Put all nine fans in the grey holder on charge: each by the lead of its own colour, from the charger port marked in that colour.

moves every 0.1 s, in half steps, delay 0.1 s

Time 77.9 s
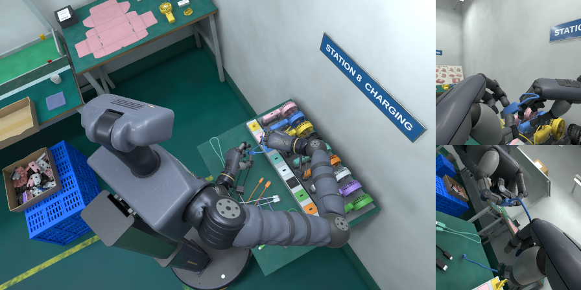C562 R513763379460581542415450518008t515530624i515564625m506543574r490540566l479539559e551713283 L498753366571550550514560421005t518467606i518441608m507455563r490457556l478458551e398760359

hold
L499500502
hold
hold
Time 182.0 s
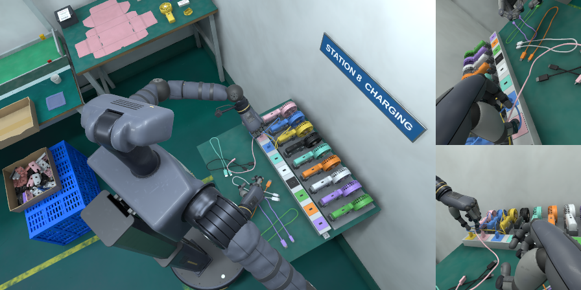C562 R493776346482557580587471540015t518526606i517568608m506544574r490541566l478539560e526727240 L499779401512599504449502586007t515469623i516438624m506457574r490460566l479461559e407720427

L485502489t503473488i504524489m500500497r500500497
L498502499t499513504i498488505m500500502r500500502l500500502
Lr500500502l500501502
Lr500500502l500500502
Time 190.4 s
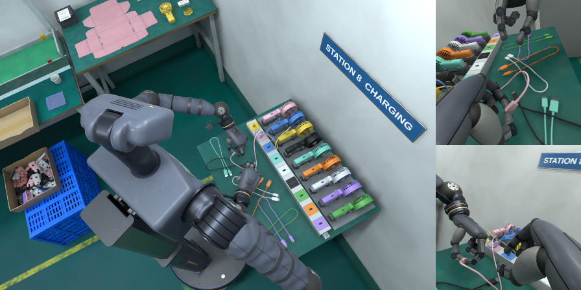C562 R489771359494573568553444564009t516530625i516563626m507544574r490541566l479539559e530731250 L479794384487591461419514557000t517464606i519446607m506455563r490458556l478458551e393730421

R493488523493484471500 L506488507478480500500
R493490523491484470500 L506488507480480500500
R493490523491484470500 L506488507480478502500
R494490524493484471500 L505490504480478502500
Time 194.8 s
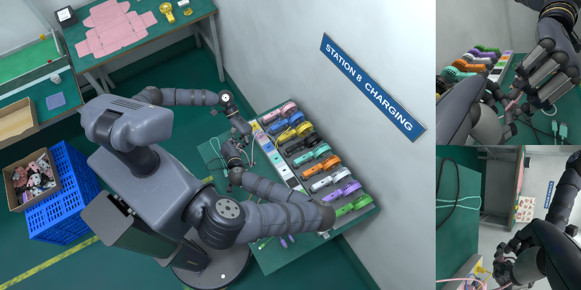C562 R482772384543558569418494557008t515531625i516563626m507544574r490541566l479539559e546721295 L485779387486584448418520554000t517463606i519446608m506455562r489457556l478458551e397727424

hold
R500500500t500499500
hold
hold
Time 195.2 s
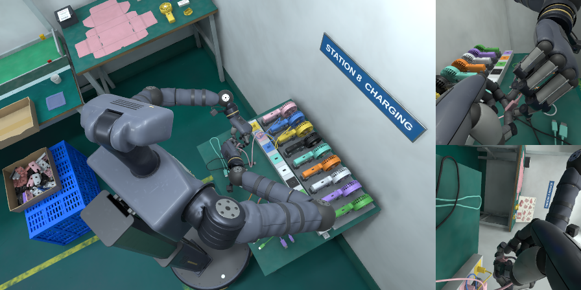C562 R482772385543558569418494557008t515531624i516563626m507544574r490541566l479539559e545721295 L485779387486584448418520554000t517463606i519446608m506455562r489457556l478458551e398727424

hold
hold
Rt500505500i500494500
hold
Rt500505500i501493500
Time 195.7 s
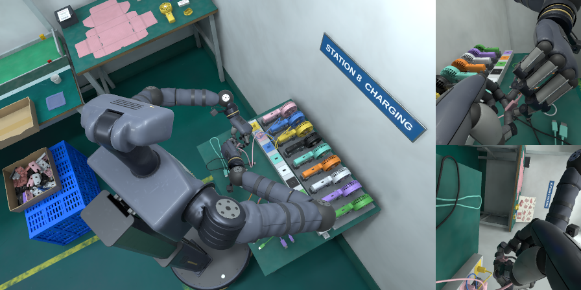C562 R483772385544558569418494557006t515531625i515562626m507544574r490541566l479539559e545721295 L485779387486584448418520554000t517463606i519446608m506455562r489457556l478458551e398727424

Rt500506500i501493500 Lt501491496i501508495
Rt500506499i501494499 Lt501490495i502509494
Rt500507499i500498499 Lt502488494i503510493
Rt500505498i501494498 Lt502487493i502512493
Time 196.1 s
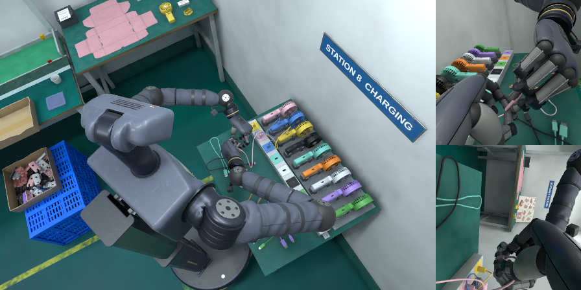C562 R483772385543558569418494557000t515536625i516555626m507544574r490541566l479539559e546721295 L485779387486584448418520554000t517463606i519447608m506455562r489457556l478458551e398727424

Rt501509497i502490497m500500498r500500499l500501499 Lt502488494i502510494
Rt501512496i503485495m500500497r500500497l500500497 Lt502487493i502511493
Rt501513496i502485495m500500497 Lt503486492i502513491
Rm500500497r500500497l501500497
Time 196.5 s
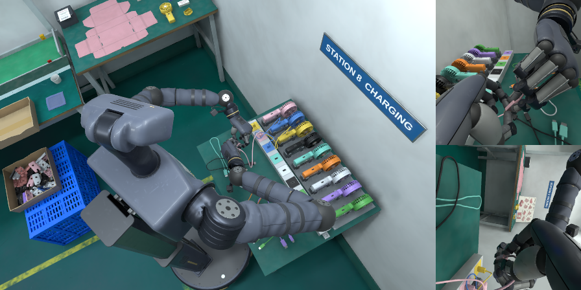C562 R482772385543558569418494557000t516537624i517554626m507544572r490541564l479539558e545721295 L485779387486584448418520554000t517463606i520447608m506455562r489457556l478458551e398727424

Rm500500497r500500497
Rm500500497l501501498
Rm500500497r500500497l500500498
Lt502490495i502509495
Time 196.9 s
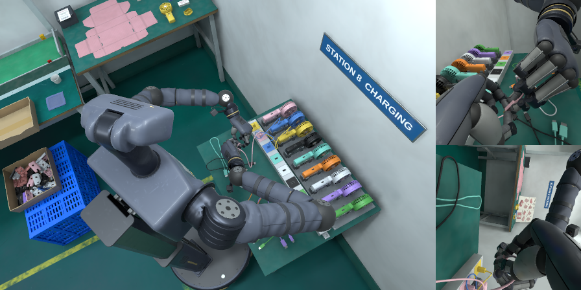C562 R482772385543558569418494557000t515537625i516554626m507544568r490540561l479540555e545721295 L485779387486584448418520554000t517462606i519447608m506455562r489457556l478458551e398727424

Rm500500497r500501497l500500498 Lt500498499i500502499
Lt500501500i500499500
Rm500500497r499501498l500501499 Lt500502500i500498500
Lt500503500i500497499
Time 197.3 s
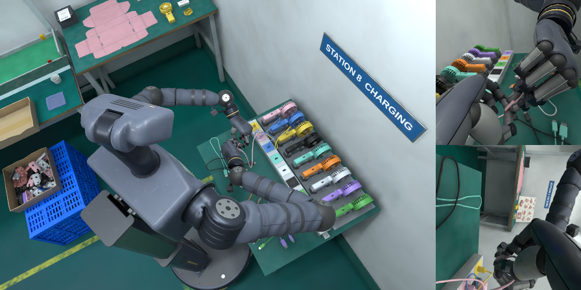C562 R483772385543558569418494557000t515537625i516554626m507544565r491541558l479540552e545721295 L485779387486584448418520554000t517464606i519445608m506455562r489457556l478458551e398727424

Lt500505500i499494499m500500501r500500501l500500501
Rm500501499r500501499l500501499 Lt501509501i499489499m500501505r500501504l500501504
Lt501505500i499489500m500502507l501503504
Li499491500m500502508r500502506l501501504
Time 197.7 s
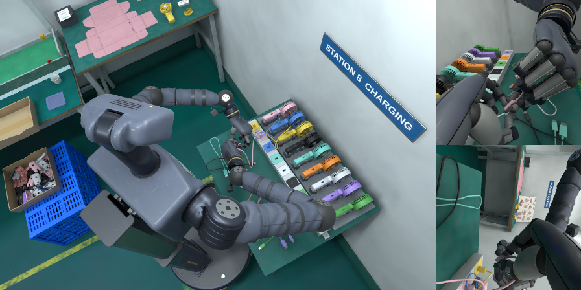C562 R483772385544558569418494557000t515537625i516553626m507544563r490542557l478541552e546721295 L485779387486584448418520554008t517470606i518439607m506455564r490458557l478459552e398727424

Lt500499500i499498501m500500506r500500504
R498500499 L500498504i500502501m500499504r500499503l500500502
L503494519r500500502l500500502
L505490535i500502500m500500501r500500502
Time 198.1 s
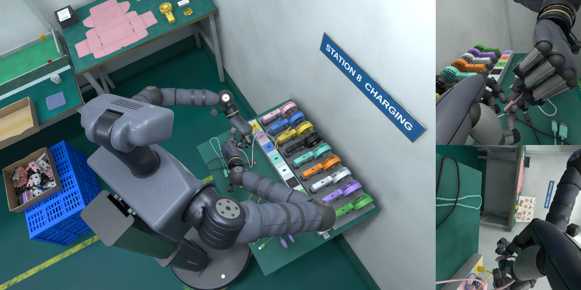C562 R483772385543558569418494557000t515537625i516554626m507545562r490542556l478541551e545721295 L485779387486584448418520554012t517472606i517432608m506456573r490459563l478460556e398727424

L501486550m500500501l501500502
R502496501498500499500 L489482563i500501500r500501501
R503480503497500501500 L475480576
R509468510496504505500 L463478584r500501501l500501501
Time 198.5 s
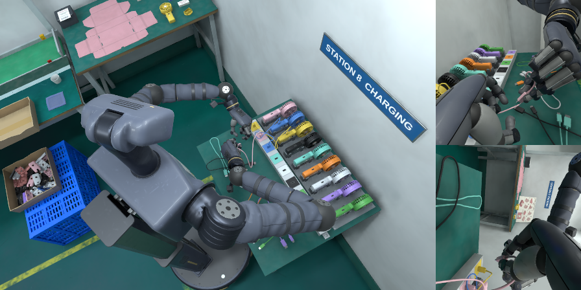C562 R483772385544558569418494557000t515537625i516554626m507545562r490542556l478541551e546721296 L485776398486584448418520554011t517471606i517434608m506456574r490459565l479460559e398724426

R523466527489510511500 L456478585
R537470546484516517500 L453478587
R545476558481520520500 L454480585
R550484562480520522500 L457482577
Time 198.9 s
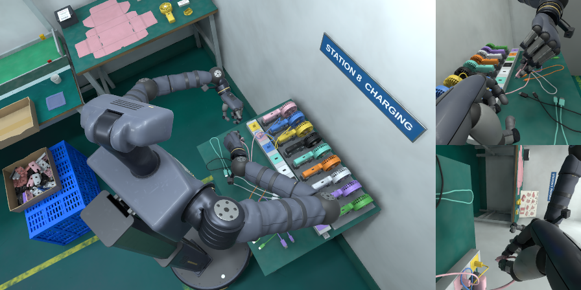C562 R487765390543566561423492563000t515537625i516554626m507545562r490542556l478541551e548714300 L476771416487584448418520554011t517471606i517434608m506456574r490460566l478461560e393719429

R551488565480520522500e509448547 L463482567
R553492565480520522500 L474486552
R555496566477520523500 L488492528
R557500567479520524500 L497498507
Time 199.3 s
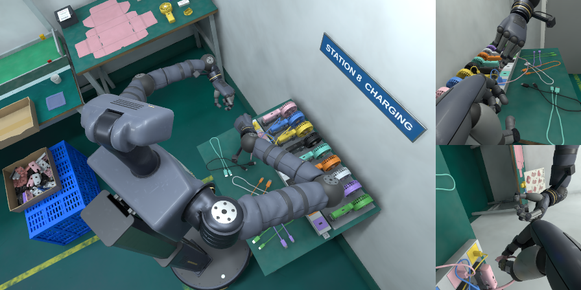C562 R498763404539581543435491575000t515537625i516554626m507545562r490542556l478541551e550704310 L468767431487584448418521554011t517471606i517434608m506456574r490460566l478461560e392715432

R557504567480520522500
R555510566480520522500
R555512566480520522500e476458562
R555518564480518522500
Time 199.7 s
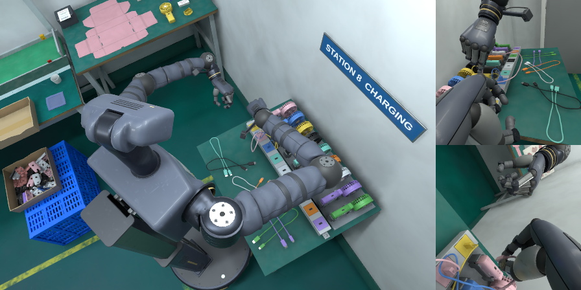C562 R511765418529593524448494585000t515537625i516553626m507545562r490542556l478541551e548694322 L467767432486584448418520554011t517471606i517434608m506456574r490460566l478461560e392714432

R551522558483518519500
R543528546487514516500
R534532532492508510500
R523532518497504503500
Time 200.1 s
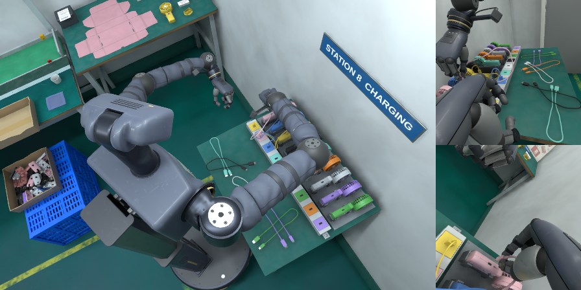C562 R521770431518598508460499591000t515537625i516553626m507545562r490542556l478541551e541692333 L467767432486584448418520554011t517471606i517434608m506456574r490460566l478461560e392714432

R510518506
hold
hold
hold
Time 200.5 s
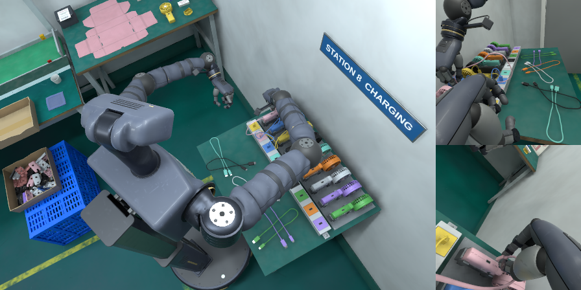C562 R524774433516598507461500592000t515537625i516553626m507545562r490542556l478541551e538696336 L467767432486584448418520554011t517471606i517434608m506456574r490460566l478461560e392714432

hold
hold
R500500500
hold
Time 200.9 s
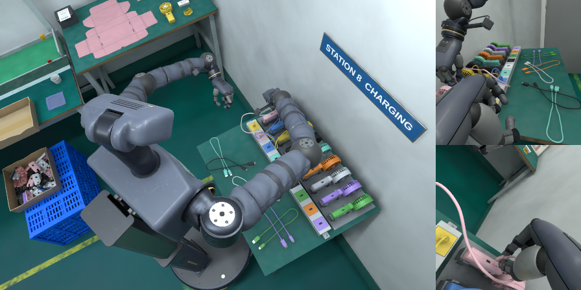C562 R524774433517598507461500592000t515537625i516553626m507545562r490542556l478541551e538696336 L467767432486584448418520554011t517471606i517434608m506456574r490460566l478461560e392714432

hold
hold
hold
hold
